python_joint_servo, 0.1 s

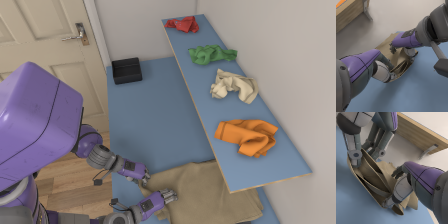R joints 25 20 -57 112 -42 -49 62, 411 39 800, 49 16 -86, 82 26 51, 80, tips 16 -1 125, 21 94 125, 4 94 125, -13 94 121. L joints 16 48 -40 141 -2 -66 47, 334 121 835, 14 -4 -99, -95 28 -14, 0, tips 18 -43 124, 23 -57 125, 4 -55 125, -12 -51 122. Torso joints 451. Base. Camera 384 -259 1700, 13 64 -76, 97 -23 -3
right.servo_j([0.440, 0.356, -0.991, 1.948, -0.740, -0.857, 1.078])
right.gripper.move(0.080)
right.move_thumb(0.016, -0.001, 0.125)
right.move_index(0.021, 0.094, 0.125)
right.move_middle(0.004, 0.094, 0.125)
right.move_ring(-0.013, 0.094, 0.121)
left.servo_j([0.283, 0.839, -0.692, 2.460, -0.039, -1.151, 0.820])
left.gripper.move(0.000)
left.move_thumb(0.018, -0.043, 0.124)
left.move_index(0.023, -0.057, 0.125)
left.move_middle(0.004, -0.055, 0.125)
left.move_ring(-0.012, -0.051, 0.122)
torso.move(0.451)
base.move(0.000, 0.000, 0.000)

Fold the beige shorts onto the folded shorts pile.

right.servo_j([0.442, 0.359, -0.987, 1.934, -0.745, -0.843, 1.087])
right.move_thumb(0.015, -0.001, 0.124)
right.move_ring(-0.013, 0.095, 0.121)
left.servo_j([0.284, 0.840, -0.691, 2.461, -0.037, -1.152, 0.820])
left.move_thumb(0.020, -0.079, 0.102)
left.move_index(0.019, -0.035, 0.114)
left.move_middle(0.005, -0.044, 0.119)
